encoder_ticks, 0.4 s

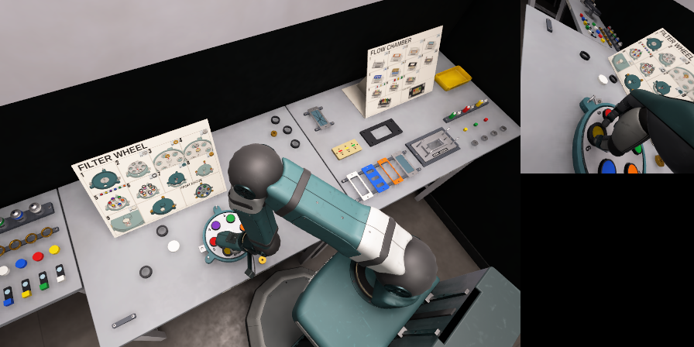R joints -24 66 130 -53 -1, 396 167 896, 0 -1 -100, 91 42 0, 8, tips 15 30 124, 16 63 125, 6 43 75. Torso joints 870. Base. Camera 178 338 1943, 31 -37 -88, -65 -75 9
1772,2803,3526,1444,2038,8,15,30,124,16,63,125,6,43,75,870,0,0,2048

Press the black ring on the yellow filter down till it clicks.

1773,2815,3518,1441,2046,9,15,30,124,15,64,125,6,44,74,870,0,0,2048
